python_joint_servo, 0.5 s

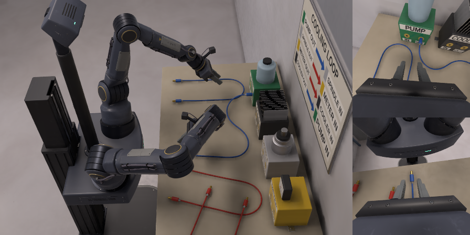R joints 12 61 54 89 -30 95 62, 351 -37 77, -64 3 -77, 5 100 0, 30. L joints -48 29 -69 113 -129 -14 -52, 534 299 136, 64 9 -76, 13 -99 0, 32. Torso joints 487. Base. Camera 415 -1143 1386, -4 69 -72, 100 0 -6
right.servo_j([0.202, 1.067, 0.941, 1.558, -0.532, 1.656, 1.089])
right.gripper.move(0.030)
left.servo_j([-0.841, 0.498, -1.198, 1.976, -2.244, -0.244, -0.910])
left.gripper.move(0.032)
torso.move(0.487)
base.move(0.000, 0.000, 0.000)

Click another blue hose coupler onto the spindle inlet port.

right.servo_j([0.240, 1.124, 0.912, 1.677, -0.600, 1.516, 1.123])
